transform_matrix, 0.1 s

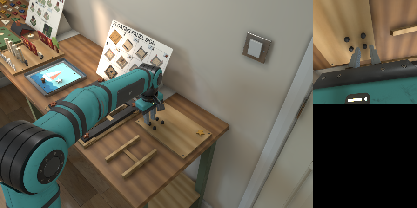R 492 -498 846, 0 0 -100, -35 94 0, 26. Base. Camera -246 -197 1642, 68 -31 -67, -41 -91 0
matrix: -0.936 -0.353 -0.002 0.492 -0.353 0.936 0.001 -0.498 0.001 0.001 -1.000 0.846; gripper: 0.026
base: 0.000 0.000 0.000

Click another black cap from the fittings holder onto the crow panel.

matrix: -0.936 -0.353 -0.001 0.491 -0.353 0.936 0.000 -0.498 0.001 0.000 -1.000 0.837
